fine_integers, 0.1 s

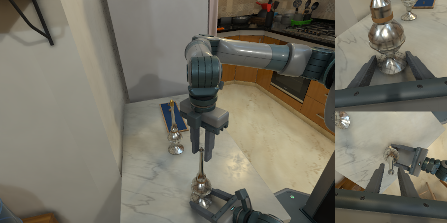R 620 -132 245, 1 0 -100, -38 93 0, 36. L 620 -128 17, 29 -84 -46, -95 -32 0, 78. Base. Camera 823 232 667, -24 -81 -54, -94 34 -9
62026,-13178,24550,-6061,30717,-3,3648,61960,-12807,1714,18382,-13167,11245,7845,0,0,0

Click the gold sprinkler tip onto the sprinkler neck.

60860,-13797,28745,-6182,29947,-119,3648,61980,-12804,1706,18381,-13167,11256,6842,0,-7,2
